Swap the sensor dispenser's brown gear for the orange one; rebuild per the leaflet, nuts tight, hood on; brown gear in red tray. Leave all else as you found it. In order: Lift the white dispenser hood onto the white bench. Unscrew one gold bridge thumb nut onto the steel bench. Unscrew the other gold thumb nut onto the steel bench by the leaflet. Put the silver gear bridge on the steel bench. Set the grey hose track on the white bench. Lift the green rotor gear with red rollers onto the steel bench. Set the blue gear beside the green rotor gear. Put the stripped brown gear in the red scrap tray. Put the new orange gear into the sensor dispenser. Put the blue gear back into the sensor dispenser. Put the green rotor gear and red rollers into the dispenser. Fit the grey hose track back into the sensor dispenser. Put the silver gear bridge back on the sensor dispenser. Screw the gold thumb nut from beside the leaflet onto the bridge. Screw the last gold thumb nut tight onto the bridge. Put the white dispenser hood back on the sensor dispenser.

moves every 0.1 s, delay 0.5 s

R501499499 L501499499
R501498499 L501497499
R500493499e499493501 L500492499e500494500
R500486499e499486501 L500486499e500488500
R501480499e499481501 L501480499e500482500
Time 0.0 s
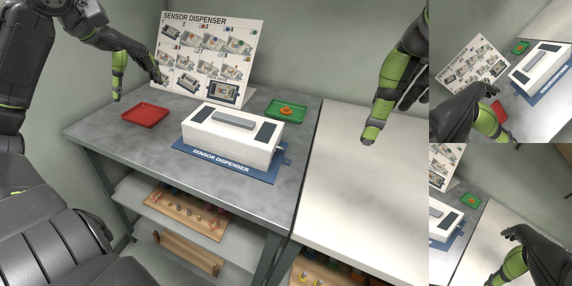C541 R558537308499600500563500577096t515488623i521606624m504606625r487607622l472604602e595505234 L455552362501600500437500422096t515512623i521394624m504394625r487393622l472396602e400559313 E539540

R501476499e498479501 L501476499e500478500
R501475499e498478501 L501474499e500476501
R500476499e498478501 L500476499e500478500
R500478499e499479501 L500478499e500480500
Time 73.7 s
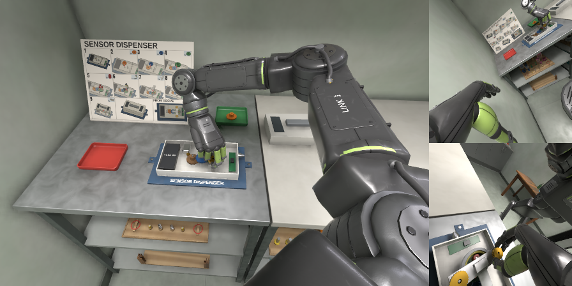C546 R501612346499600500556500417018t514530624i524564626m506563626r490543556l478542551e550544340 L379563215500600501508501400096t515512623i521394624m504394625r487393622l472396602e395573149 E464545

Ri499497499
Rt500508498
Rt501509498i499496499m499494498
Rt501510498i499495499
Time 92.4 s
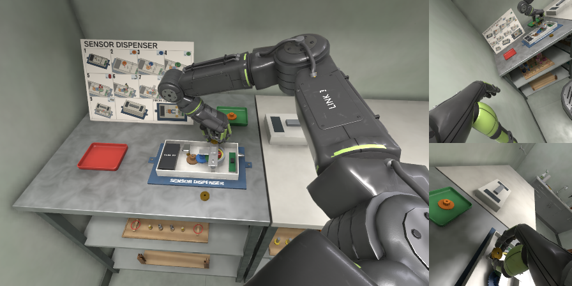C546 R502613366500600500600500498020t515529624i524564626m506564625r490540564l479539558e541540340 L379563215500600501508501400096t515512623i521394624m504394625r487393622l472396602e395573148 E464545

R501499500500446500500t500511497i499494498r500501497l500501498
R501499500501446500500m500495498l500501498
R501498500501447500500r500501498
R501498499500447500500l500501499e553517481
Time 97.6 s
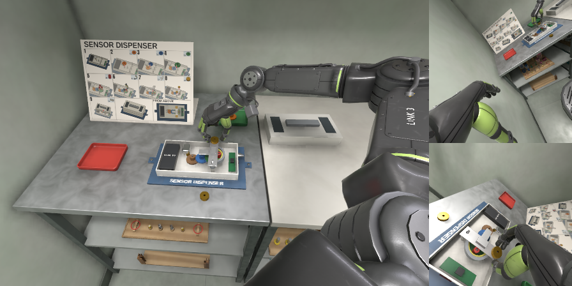C546 R503613367501600500400501509029t515525624i524569625m507569625r490541565l479539559e584545328 L379563215500600501508501400096t515512623i521394624m504394625r487393622l472396602e394573148 E464545

R499499500500536500500
R499499500500541501500
R500500500499544500500
R500500501499548500500
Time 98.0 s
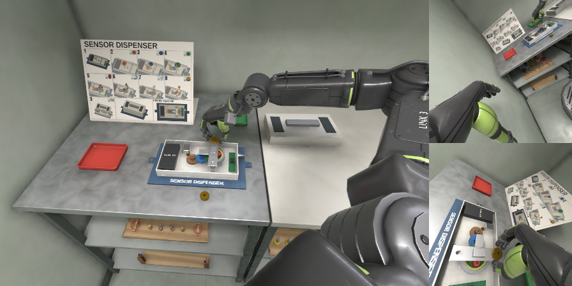C546 R502613366501600499414501550029t515525624i524569625m507569625r490541566l479539559e589545325 L379563215500600501508501400096t515512623i521394624m504394625r487393622l472396602e394573148 E464545

R499501501499551500500
R499501500499553500500
R498500499499553499500t506500501e448498519
R496500500499554499500t511499501
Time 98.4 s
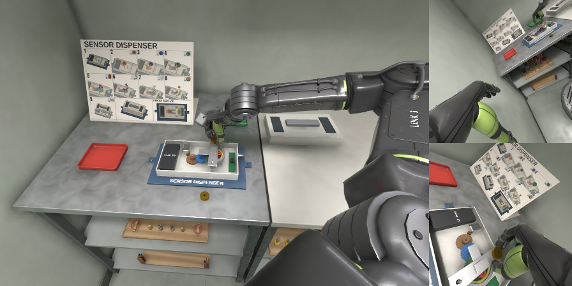C546 R502613366500600500453500588029t515525624i524569625m507569625r490541566l479539559e586546327 L379563215500600501508501400096t515512623i521394624m504394625r487393622l472396602e394573148 E464545

R494500501499554500500t516497502
R497502499498554499500t508498501e457500507
R500501499499553499500t500499500e460487504
R501498499500545500500t497500500e470482501
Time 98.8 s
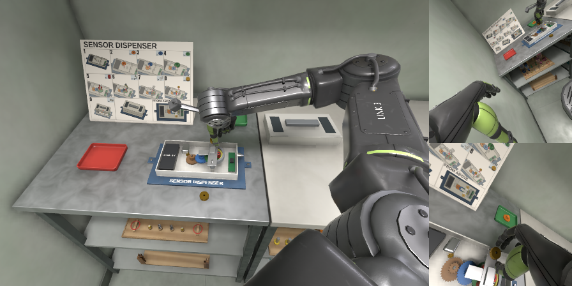C546 R503613366499600500535501594028t505526623i524569625m507569625r490541566l479539559e570547335 L379563215500600501508501400096t515512623i521394624m504394625r487393622l472396602e394573148 E464545

R502497500500534500500e478487500
R502499500499519500500
R501499500499507500500
hold
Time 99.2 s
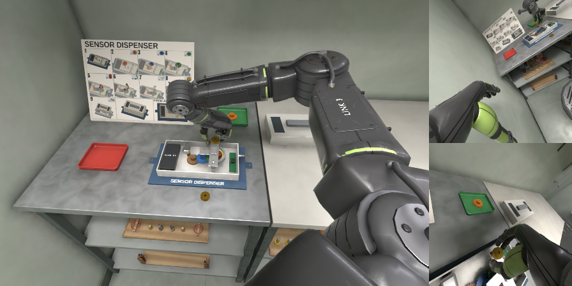C546 R503613366500600500592500540030t518524625i524569625m507569625r490541566l479539559e552547340 L379563215500600500508500400096t515512623i521394624m504394625r487393622l472396602e395572148 E464545

hold
Rt500503500i500498500m500498500
Rt500505500i500495500m500496500
Rt499505500m500496500
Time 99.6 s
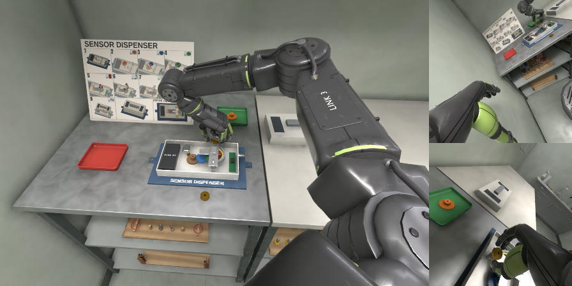C546 R502613366500600500600500498030t516524624i524569625m507569625r490541566l479539559e542542340 L379563215500600501508501400096t515512623i521394624m504394625r487393622l472396602e395573148 E464545

Rt499505500i500495500m500496500
Rt499500500i499500500m500496501
Rt500499500m500496501
Rt500505498i500497499m500500499
Rt501511497i500495499m500498498r500500498l500500498
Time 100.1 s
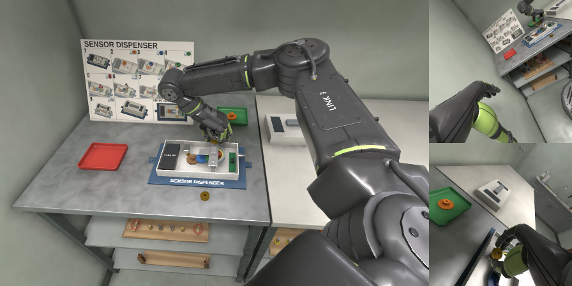C546 R502613366500600500600500498025t516527625i524567625m507567625r490541566l479539559e542542340 L379563215500600501508501400096t515512623i521394624m504394625r487393622l472396602e395573148 E464545

Rt501510498m500499498r500500497l501500497
R501499500501484501500m500497499
R502499500501462501500t501509498i499495499r500500497l501501497
R502499500501450500500r500500497e525487497
R502499500501447500500t501510497i499494498l500500498
R501499500501447500500t501512497m499496498r499500497l500500498
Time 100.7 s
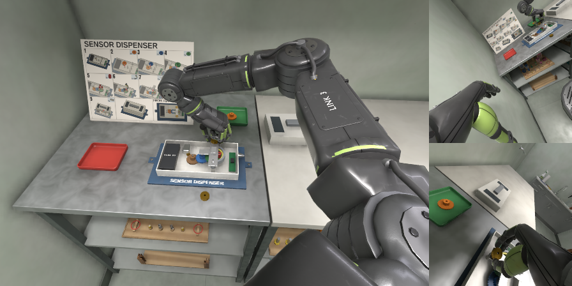C546 R502613366500600500600500498021t515528624i524564625m507564625r490541566l479539559e542542340 L379563215500600501508501400096t515512623i521394624m504394625r487393622l472396602e395573148 E464545

R501499500501447500500i499493498l500500498e541495491
R501499500501446500500r500501497l500501498
R500498500500447500500e552510484
R501498500501447500500r500501498l500501499
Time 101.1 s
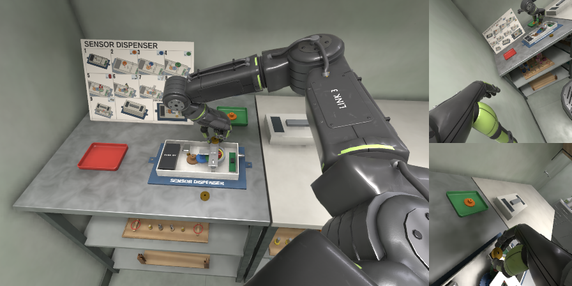C546 R502613366500600500594500535020t515529624i524564626m507564625r491540562l479540555e549539340 L379563215500600501508501400096t515512623i521394624m504394625r487393622l472396602e395573148 E464545

R501498500501446500500t501508498i499494498m501497499r499501499l500501499
R500498500501452500500
R500498500501459500500t501509498i499492498m500496499r500501499
R500498500501462500500t501511497r500501499
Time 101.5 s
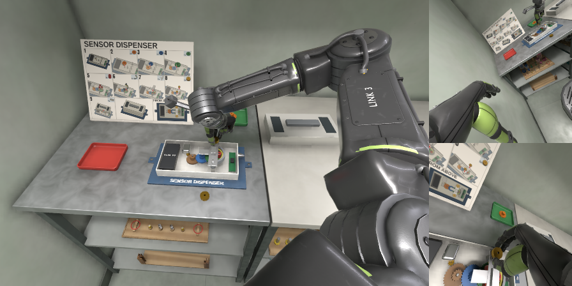C546 R502613366500600500531500595019t515530624i524565625m506564625r490541558l479540553e566537336 L379563215500600501508501400096t515512623i521394624m504394625r487393622l472396602e394573148 E464545

R500498500500465501500r500501499e508498494
R500498500500468501500
R500498500501469500500e501504500
R500498500501468500500
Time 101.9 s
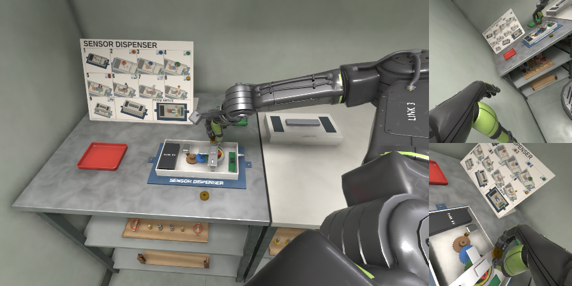C546 R502613366501600499456501590019t515530624i524565625m506564625r490542557l478542551e584542327 L379562215500600501508501400096t515512623i521394624m504394625r487393622l472396602e394572148 E464545

R500498500501467500500t501507498i499494498m500498499
R500498500501467500500t501508498i499493498m500497499
R500498500500465500500t500509498i499492498
R500498499500459500500
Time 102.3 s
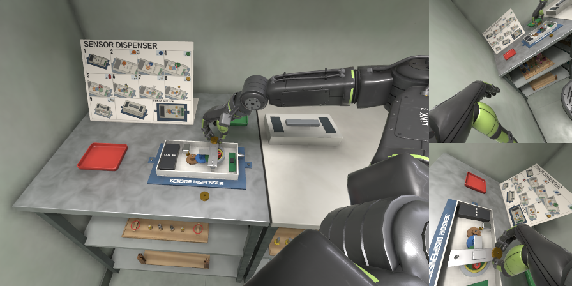C546 R502614366500600499416501554019t515530624i524565626m506564625r490543556l478542551e589543325 L379563215500600501508501400096t515512623i521394624m504394625r487393622l472396602e394573148 E464545

R500499499501453500500
R500499499501449500500t500508498i499493498
R500499499501447499500t501507498e452500519
R501499499501446499500
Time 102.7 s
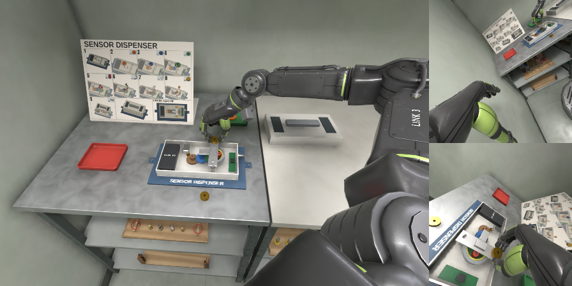C546 R502613366501600500401501515019t515530624i524565626m506564625r490543556l478542551e586545327 L379563215500600501508501400096t515512623i521394624m504394625r487393622l472396602e394573148 E464545

R501499499501446499500t501509497
R501500499500447499500t500508498e450500509
R502500499501447499500
R502499499501446499500t501509498
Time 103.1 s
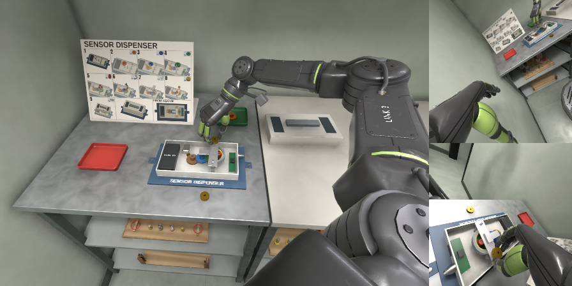C546 R502613366500600500417500444019t515530624i524565626m506564625r490543556l478542551e573548334 L379563215500600501508501400096t515512623i521394624m504394625r487393622l472396602e394573148 E464545

R502500499501448499500t501511497i499493498e471494501
R502500500501458499500t502509498i499495499m501498499
R502499500501470499500
R502499500500485499500
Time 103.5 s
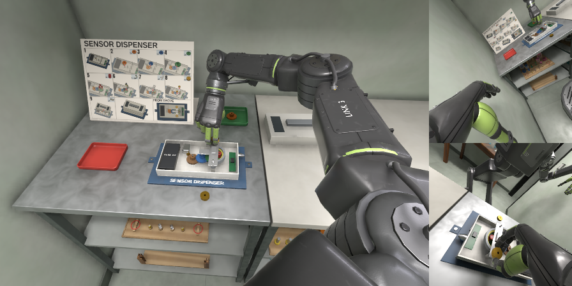C546 R502613366499600500483500401019t515530624i524564625m506563625r490543556l478542551e552548340 L379563215500600501508501400096t515512623i521394624m504394625r487393622l472396602e395572148 E464545

R502500500500495500500i499494498
hold
Rt501511497
Rt501509498i499495499
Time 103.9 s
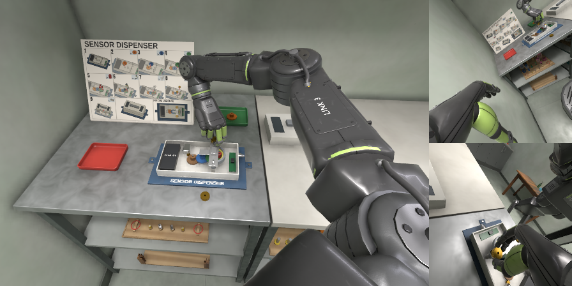C546 R502613366500600500553500415019t514529624i524564625m506563625r490543556l478542551e540546341 L379563215500600501508501400096t515512623i521394624m504394625r487393622l472396602e395573148 E464545

R502499500500504500500t500503500i500498500m500499500
R502499500500510500500t500499500i500501500m500501500
R502500501500527501500t500497500i500503500m500503500
R502500500500544501500t501496500i500504500m500504500
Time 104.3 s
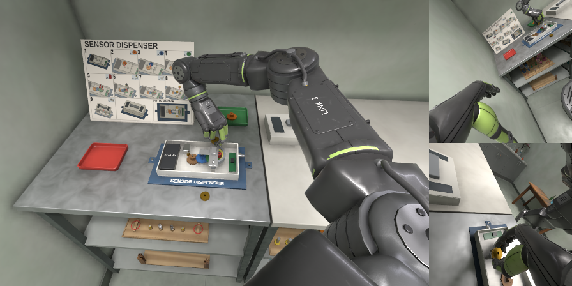C546 R502613366500600500565500424020t515529624i523564625m507563625r490543556l478542551e539546341 L379563215500600501508501400096t515512623i521394624m504394625r487393622l472396602e395573148 E464545

R501499500499552501500t501497500m500503500e525504500 Le500501500
R501499500499553501500r500500501l500500501
R501498500499553501500r500499501l500499501
R501498499500553501500i500501500m500501500r500497503l500500503e546499492
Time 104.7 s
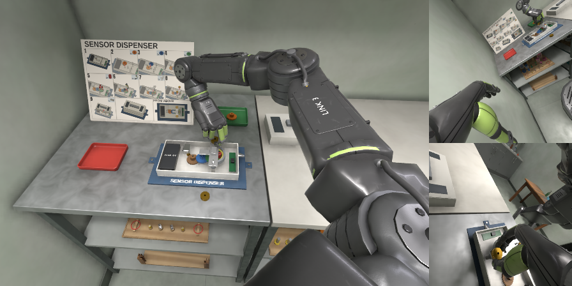C546 R502613366501600500556500417022t514527625i524565625m507565625r490543556l478542551e539546341 L379563215500600501508501400096t515512623i521394624m504394625r487393622l472396602e395573148 E464545

R501498499500553501500r500498507l501498505
R501498500500553502500l500499503e550495484
R501498500500553502500r500500504
R500498499499552502500r500500502l500500502
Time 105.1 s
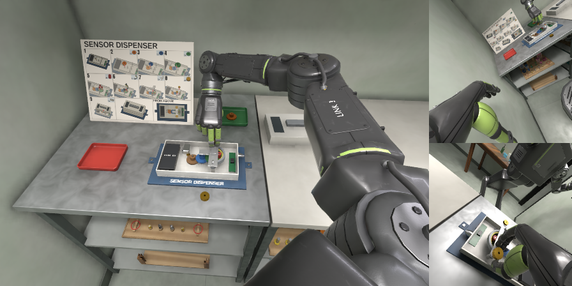C546 R503613366501600500483500401029t515524625i524568626m507568625r490543556l478542551e549549340 L379563215500600501508501400096t515512623i521394624m504394625r487393622l472396602e395573148 E464545

R500498499500547502500r500500502e536495480
R500498499500543501500r500500502
R500498498500538501500l501500502
R500498499500535501500
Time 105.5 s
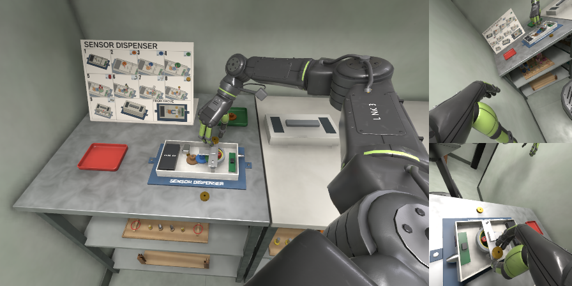C546 R503613367502600500417502444030t515524625i524569626m507569625r490540563l478540556e569548335 L379563215500600501508500400096t515512623i521394624m504394625r487393622l472396602e394573148 E464545

R499499499500533501500
R499499498499532501500l500499501
R500499499499533501500e504505498
R500500500499535501500
